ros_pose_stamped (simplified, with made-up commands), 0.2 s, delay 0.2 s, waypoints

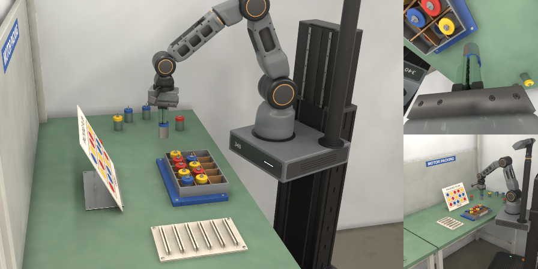R 436 -140 168, 0 -1 -100, 78 -62 1, 2. Base. Camera 1177 1202 770, -51 -76 -40, -84 54 3
pose: {position: {x: 0.4362, y: -0.1399, z: 0.1683}, orientation: {x: 0.900, y: 0.435, z: 0.000, w: 0.005}}
gripper: {position: 0.0025}
base: {forward: 0.0000, left: 0.0000, turn_left: 0.000}

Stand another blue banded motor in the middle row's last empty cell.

pose: {position: {x: 0.3916, y: -0.0677, z: 0.1529}, orientation: {x: 0.918, y: 0.396, z: 0.000, w: 0.005}}
gripper: {position: 0.0002}
base: {forward: 0.0000, left: 0.0000, turn_left: -0.001}
